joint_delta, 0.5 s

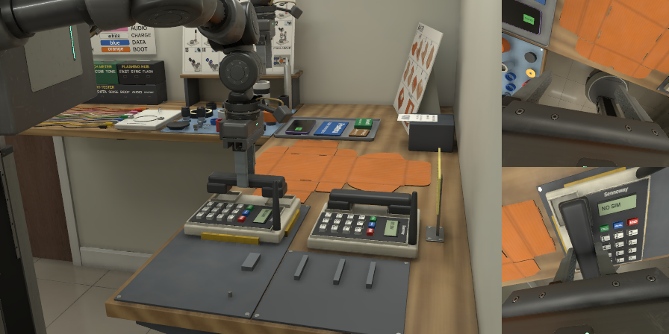R joints 100 3 -111 91 -69 10 7, 509 -36 880, -1 0 -100, -15 -99 0, 33. L joints -46 135 44 106 -71 25 143, 495 396 1029, 0 0 -100, 0 -100 0, 110. Torso joints 700. Base. Camera 691 -1047 1240, -16 94 -31, 99 15 -5

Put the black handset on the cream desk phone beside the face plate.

R482470490447508498480490 L500499500499500500499500 B500500500
